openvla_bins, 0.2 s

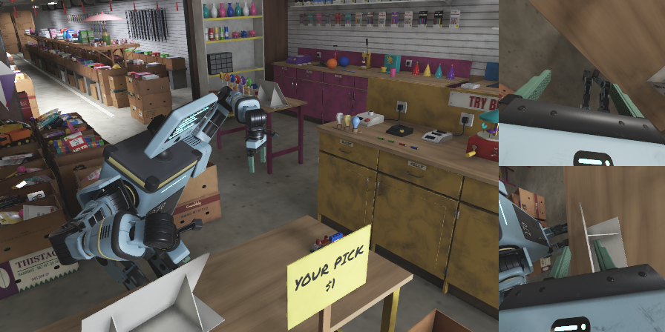R -198 247 1103, 9 44 89, 63 67 -40, 44. L 35 -7 1647, 5 92 38, -42 36 -83, 110. Base. Camera 984, -4 -92 -38

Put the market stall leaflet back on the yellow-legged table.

128 128 128 128 128 128 103 128 128 128 128 128 128 255 116 108 128
